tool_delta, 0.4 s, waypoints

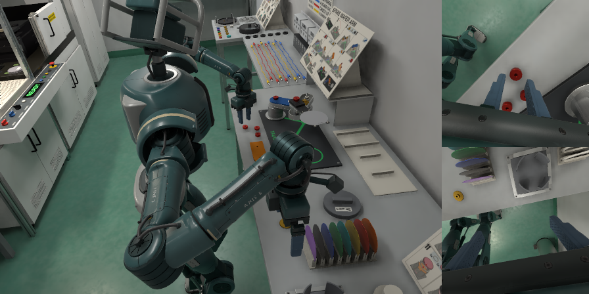R 97 574 459, 1 100 0, 10 0 -99, 110. L 40 792 1258, 0 100 0, 80 0 61, 33. Base. Camera 837, -5 60 80, 100 9 0

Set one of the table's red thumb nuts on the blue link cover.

R500500500 L500501536500499500500 B500500500
